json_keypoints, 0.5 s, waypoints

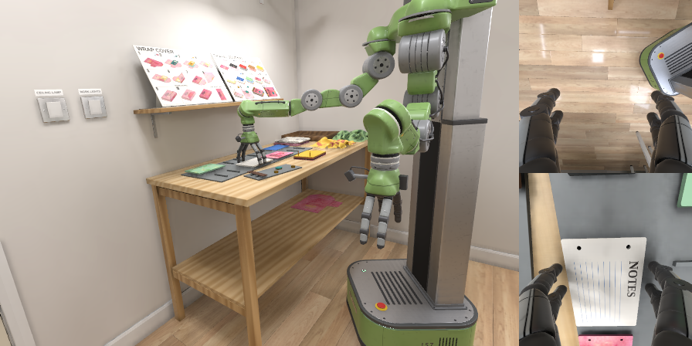R 678 -226 29, -1 0 -100, 83 -56 -1, 124, tips 18 -70 147, 18 70 147, -18 70 147, -18 -70 147. L 290 510 5, 0 0 -100, -56 -83 0, 126, tips 18 74 147, 18 -74 147, -18 -74 147, -18 74 147. Base. Camera 517 1145 324, 9 -96 -25, -99 -7 -7
{"right": {"points": [679.4, -226.0, 149.2, 618.8, -185.3, 29.8, 738.0, -266.1, 28.6], "thumb": [18.4, -70.3, 147.0], "index": [18.4, 69.8, 146.8], "middle": [-18.4, 69.7, 146.8], "ring": [-18.4, -69.7, 146.8]}, "left": {"points": [290.4, 510.4, 125.4, 249.2, 450.0, 5.4, 331.7, 570.6, 5.3], "thumb": [18.4, 74.0, 146.6], "index": [18.4, -74.1, 146.5], "middle": [-18.4, -74.1, 146.5], "ring": [-18.4, 74.1, 146.5]}, "base": [0.0, 0.0, 0.000]}

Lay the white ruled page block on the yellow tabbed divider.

{"right": {"points": [679.5, -225.7, 141.6, 623.0, -187.5, 21.9, 735.1, -263.4, 21.4], "thumb": [18.4, -65.3, 147.0], "index": [18.4, 65.6, 146.8], "middle": [-18.4, 65.5, 146.9], "ring": [-18.4, -65.5, 146.8]}, "left": {"points": [290.2, 510.5, 125.3, 249.1, 450.0, 5.4, 331.5, 570.7, 5.3]}}
